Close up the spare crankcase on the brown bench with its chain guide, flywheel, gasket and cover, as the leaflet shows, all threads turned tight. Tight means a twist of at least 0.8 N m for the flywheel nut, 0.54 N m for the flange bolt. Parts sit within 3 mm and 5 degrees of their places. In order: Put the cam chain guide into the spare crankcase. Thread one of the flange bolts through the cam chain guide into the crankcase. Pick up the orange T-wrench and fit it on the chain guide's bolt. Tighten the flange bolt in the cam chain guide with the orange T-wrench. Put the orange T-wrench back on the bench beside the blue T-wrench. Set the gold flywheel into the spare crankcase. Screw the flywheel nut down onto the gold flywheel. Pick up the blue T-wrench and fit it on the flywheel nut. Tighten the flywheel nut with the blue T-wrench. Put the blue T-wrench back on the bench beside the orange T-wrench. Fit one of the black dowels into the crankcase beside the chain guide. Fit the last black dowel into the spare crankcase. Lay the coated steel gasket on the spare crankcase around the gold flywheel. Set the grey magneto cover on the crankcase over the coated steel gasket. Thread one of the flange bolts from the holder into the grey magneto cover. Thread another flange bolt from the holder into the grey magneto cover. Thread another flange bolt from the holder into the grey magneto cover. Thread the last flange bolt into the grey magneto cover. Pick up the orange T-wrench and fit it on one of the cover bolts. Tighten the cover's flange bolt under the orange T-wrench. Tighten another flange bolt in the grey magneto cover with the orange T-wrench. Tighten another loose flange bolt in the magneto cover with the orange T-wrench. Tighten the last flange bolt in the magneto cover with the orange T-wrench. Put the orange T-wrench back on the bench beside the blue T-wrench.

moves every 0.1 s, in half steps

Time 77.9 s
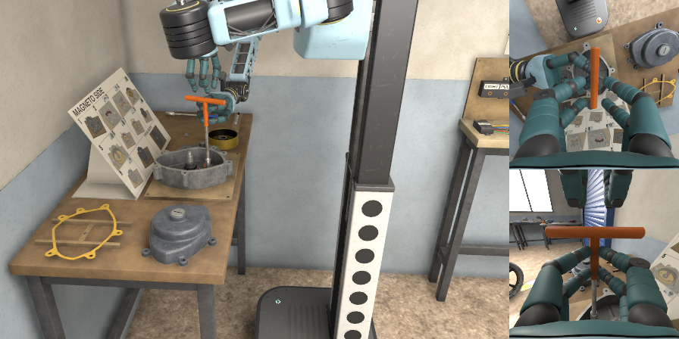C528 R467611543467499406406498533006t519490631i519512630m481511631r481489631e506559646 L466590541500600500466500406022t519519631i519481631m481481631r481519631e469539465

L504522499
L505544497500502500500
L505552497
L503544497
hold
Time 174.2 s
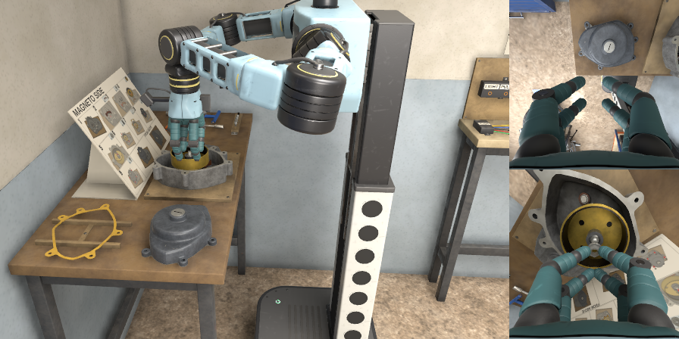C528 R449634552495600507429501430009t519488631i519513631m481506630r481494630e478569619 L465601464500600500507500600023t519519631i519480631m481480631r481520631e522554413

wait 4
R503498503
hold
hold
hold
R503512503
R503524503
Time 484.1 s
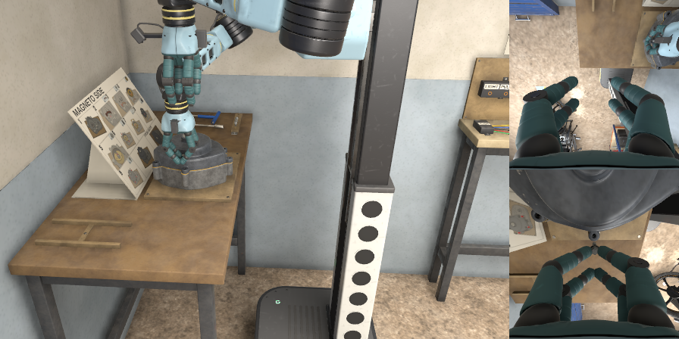C528 R451634520500600500600500494006t519490631i519512631m481507630r481494630e485561586 L465570464500600501506499600044t519531631i519470631m481469631r481530631e521525413

hold
hold
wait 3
R503498503
R503498505
hold
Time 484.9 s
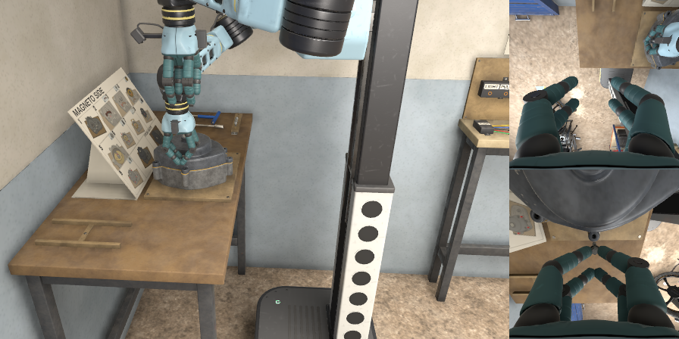C528 R451634520500600500600500494006t519490631i519512631m481507630r481494630e485562587 L465570464500600501506499600044t519531631i519470631m481469631r481530631e521525413

hold
hold
hold
R501506506
R502512510
R503518514
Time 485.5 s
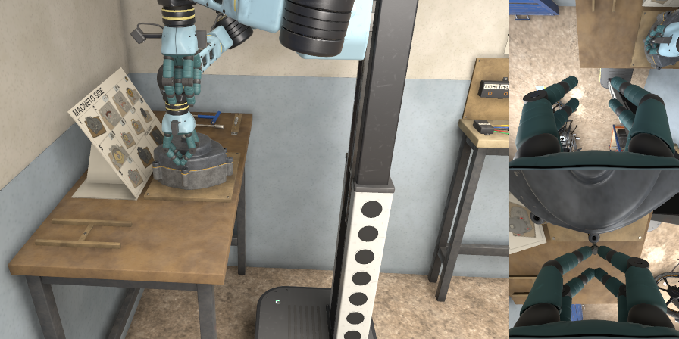C528 R451635521500600500600500494006t519490631i519512631m481507630r481494630e485562587 L465570464500600501506499600044t519531631i519470631m481469631r481530631e521525413

R503518514
R502516510
R503512505
R503510503
R502506502
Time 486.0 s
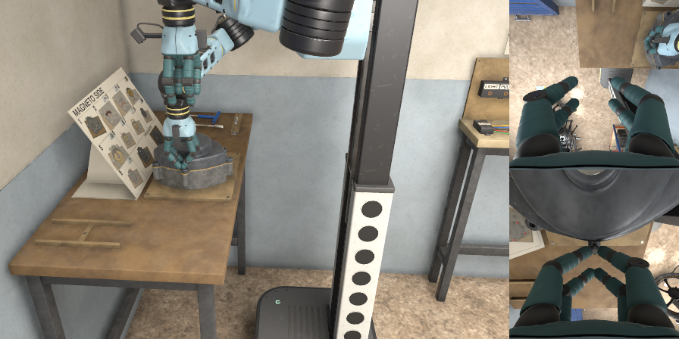C528 R451638523500600500600500494006t519490631i519512631m481507630r481494630e486563588 L465570464500600501506499600044t519531631i519470631m481469631r481530631e521525413

R502506502
R502508502
hold
hold
hold
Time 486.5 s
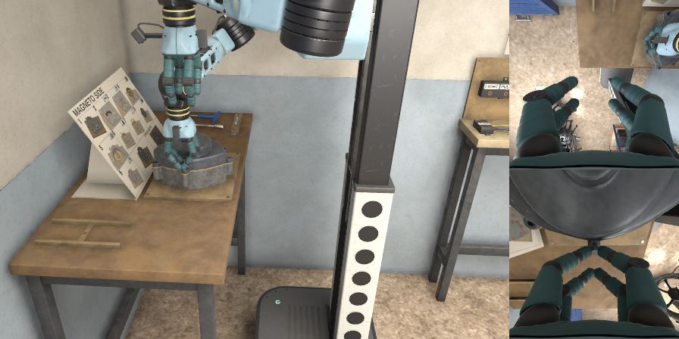C528 R451639522500600500600500494005t519490630i519512631m481507630r481494630e486563587 L465570464500600501506499600044t519531631i519470631m481469631r481530631e521525413

R501502506
R501498506
R501494506
R501490504
R502486500
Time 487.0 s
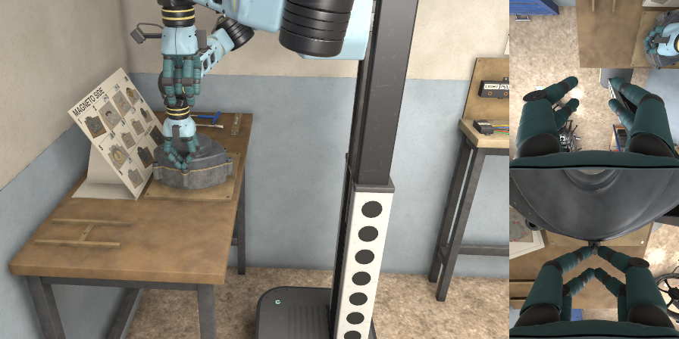C528 R450638523500600500600500494006t519490631i519512631m481507630r481494630e486563588 L465570464500600501506499600044t519531631i519470631m481469631r481530631e521525413

R503480493t500505499i500490496
R504478491
R504480491
R503486495
hold
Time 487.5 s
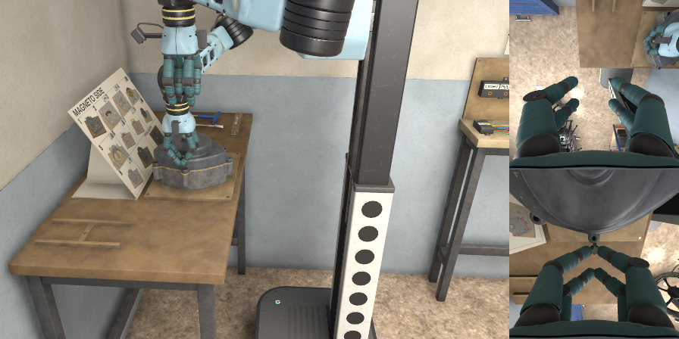C528 R451634521500600500600500494006t519490631i519512631m481507630r481494630e485562587 L465570464500600501506499600044t519531631i519470631m481469631r481530631e521525413

hold
hold
R501504504
R501510506
R502516508
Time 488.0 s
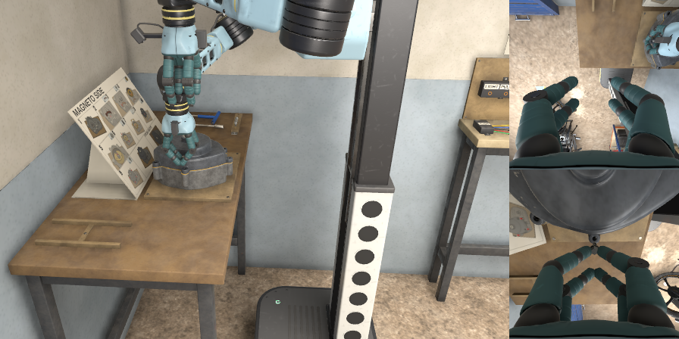C528 R450635521500600500600500494006t519490631i519512631m481507630r481494630e485562587 L465570464500600501506499600044t519531631i519470631m481469631r481530631e521525413

R502518508
R501516506
R503514503
R503510503
R503508503
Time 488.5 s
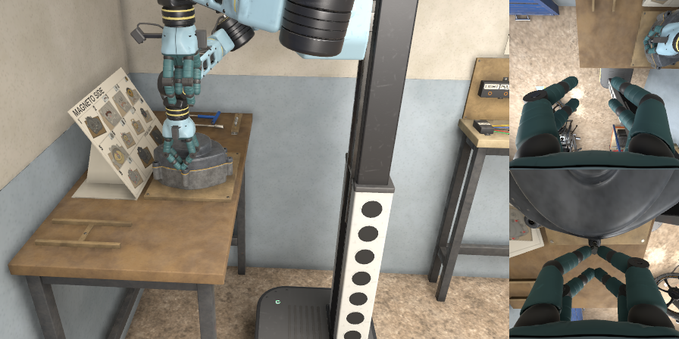C528 R450638522500600500600500494006t519490631i519512631m481507630r481494630e486563587 L465570464500600501506499600044t519531631i519470631m481469631r481530631e521525413

R502506502
R502504502
hold
hold
hold
R502504502
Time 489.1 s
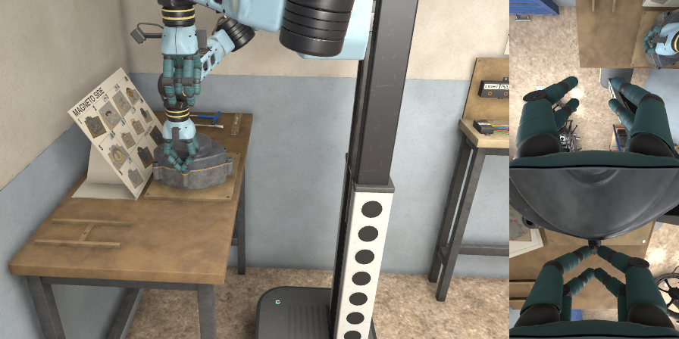C528 R450639522500600500600500494006t519490631i519512631m481507630r481494630e487564586 L465570464500600501506499600044t519531631i519470631m481469631r481530631e521525413

R502508502
R503512503
R503512503
R503512503
R502510502
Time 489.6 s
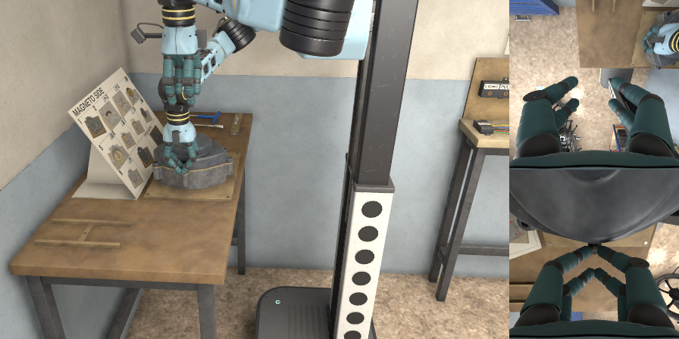C528 R450642522500600500600500494005t519490631i519512631m481507630r481494630e487564586 L465570464500600501506499600044t519531631i519470631m481469631r481530631e521525413

R502508502
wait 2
R502502502
Rt500504498i500493498m500495498r500505498
Rt500501499i500498499m500498499r500502499
Rt500499500i500501500m500501500r500499500
Rt500497500i500503500m500503500r500497500
Rt500495500i500505500m500505500r500495500
